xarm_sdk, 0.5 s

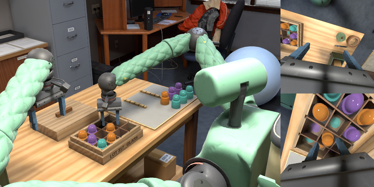R 685 -113 94, 0 0 -100, 73 68 0, 56. L 610 278 325, 0 0 -100, 0 100 0, 110. Base. Camera -214 875 883, 53 -73 -43, -81 -58 -2
right.set_servo_cartesian([684.7, -112.8, 94.4, -179.9, 0.3, 132.8])
right.set_gripper_position(433)
left.set_servo_cartesian([610.4, 278.1, 325.3, 180.0, -0.2, -180.0])
left.set_gripper_position(850)
base.move(0.0, 0.0, 0.0)

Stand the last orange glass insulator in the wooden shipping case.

right.set_servo_cartesian([678.9, -210.8, 125.6, -180.1, 0.3, 132.8])
left.set_servo_cartesian([609.9, 277.4, 325.7, 180.0, -0.2, -180.0])
